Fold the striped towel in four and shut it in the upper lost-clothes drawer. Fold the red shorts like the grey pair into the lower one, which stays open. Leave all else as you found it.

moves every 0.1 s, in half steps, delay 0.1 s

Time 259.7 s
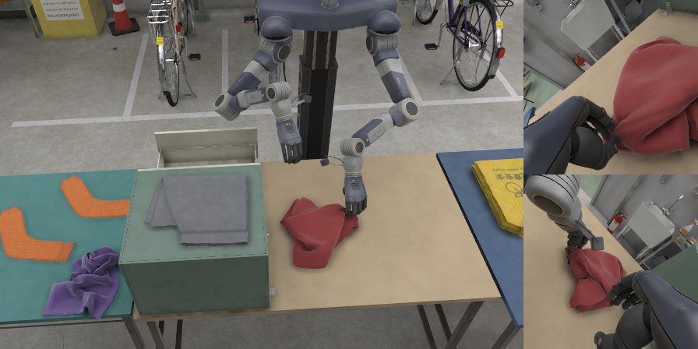C545 R525795565501600501532501405049t515515624i521579626m504579626r487579621l473582609e462786628 L575832528501600500494500600001t515456621i521440624m504439623r488441622l472439610e633781607

hold
Lt502491497m500502500r500501500l500502500
Li500509497m500503499
Lt502490496r500501500
Li499510497r500502500l500501500
Lt501490496i499510497
hold
Lm500502500
Lt502489496l500501500
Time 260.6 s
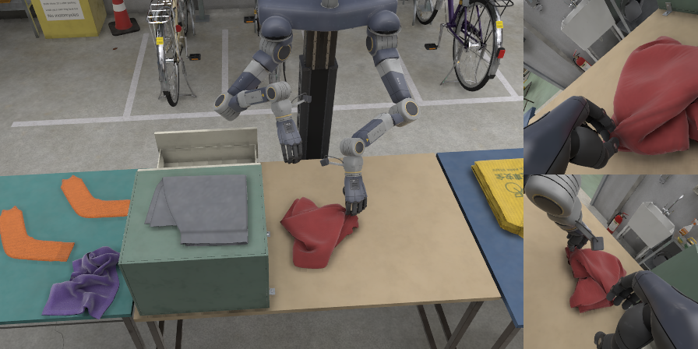C545 R525795565501600501532501405049t515515624i521579626m504579626r487579621l473582609e462786628 L575832528501600500494500600000t516456622i521440625m504442624r488444622l472442610e633781607

hold
L502494501i499511496m500503499
L503486503t501488495r500501500l500501500
L501474504
L501464504499500502500
L504456505e510484491
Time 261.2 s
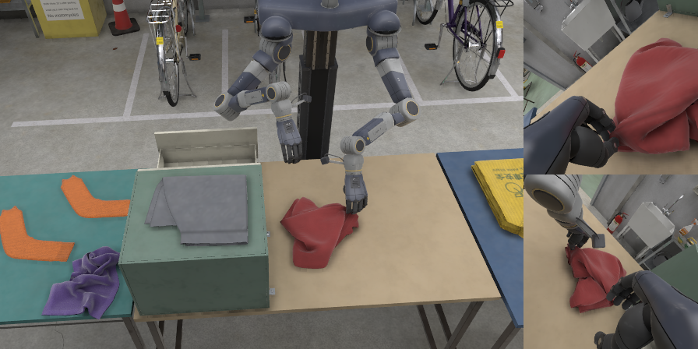C545 R525795565501600501532501405049t515515624i521579626m504579626r487579621l473582609e462786628 L575830529501600500494500600000t515456622i521440625m504443624r488445622l472443610e634781606

L504452505e509480489
L504450507e507480490
L504448507
L504448507
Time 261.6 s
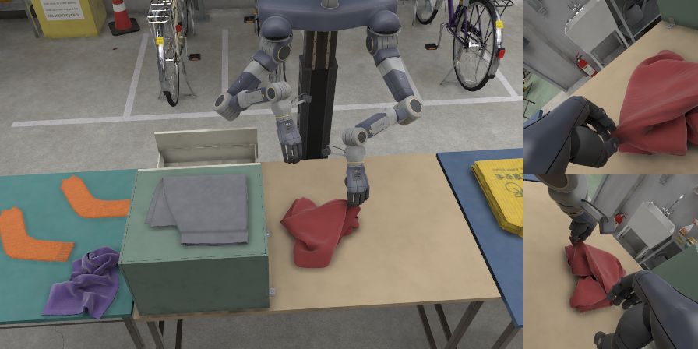C545 R525795565501600501532501405049t515515624i521579626m504579626r487579621l473582609e462786628 L575820529500600500494500600000t515456622i520440625m504443624r488445622l472443610e636777605

L507448509
L509448510
L511448511
L512450513
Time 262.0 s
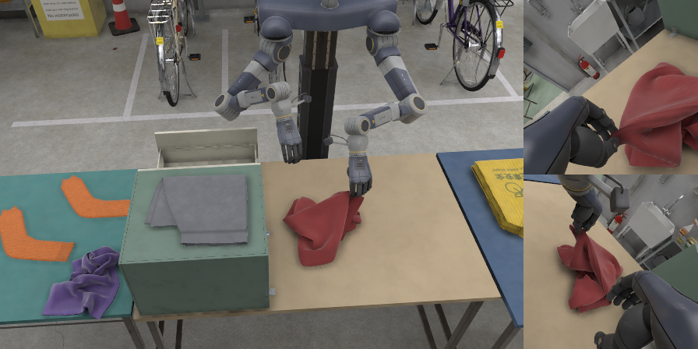C545 R525795565501600501532501405049t515515624i521579626m504579626r487579621l473582609e462786628 L576808531500600500494500600000t515456622i520440625m504443624r488445622l472443610e638774603

L512448513e512478492
L512450513e512476492
L514450513e511478495
L516450512e511478495
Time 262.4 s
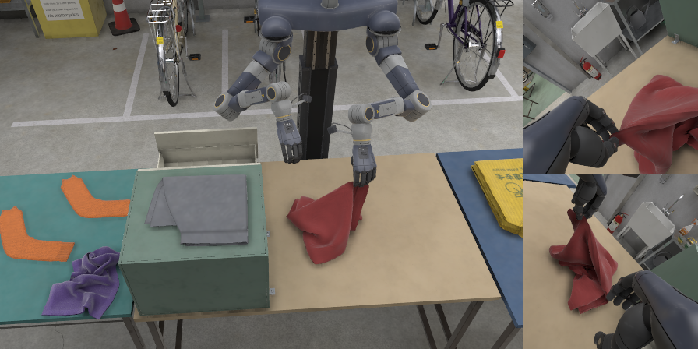C545 R525795565501600501532501405049t515515624i521579626m504579626r487579621l473582609e462786628 L579798533500600500494500600000t515456622i520440625m504443623r488445622l472443610e641770602

L516450512
L516452512
L514452515
L516452514
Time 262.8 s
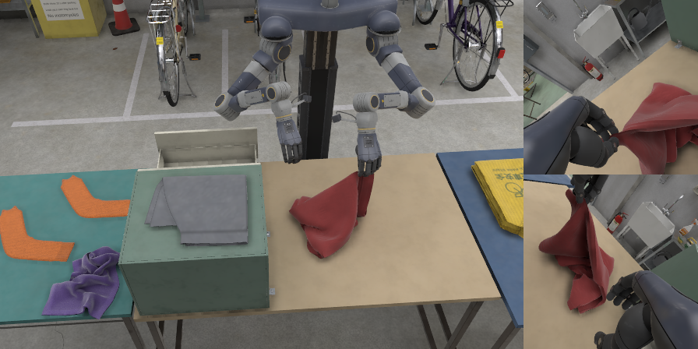C545 R525795565501600501532501405049t515515624i521579626m504579626r487579621l473582609e462786628 L582787535500600500494500600000t515455622i520440625m504443623r488445622l472443610e643765601

L520452513
L520452513
L520452513
L521456515e514474498
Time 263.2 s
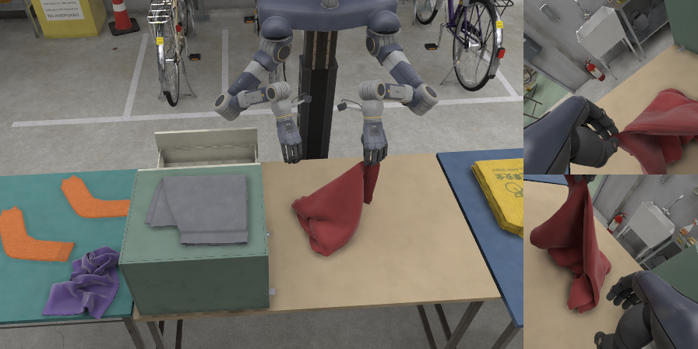C545 R525795565501600501532501405049t515515624i521579626m504579626r487579621l473582609e462786628 L586777538500600500494500600000t515455622i520440625m504443623r488445622l472443610e645761600

L520458513
L518466512
L513474509
L510482506
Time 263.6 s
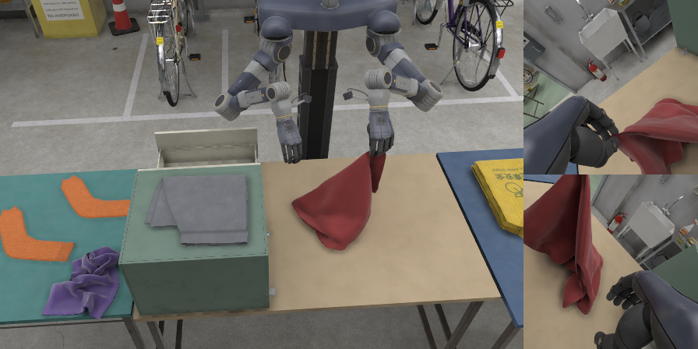C545 R525795565501600501532501405049t515515624i521579626m504579626r487579621l473582609e462786628 L590768540500600500494500600000t515455622i520440625m504443623r488445622l472443610e648756600

hold
hold
hold
hold
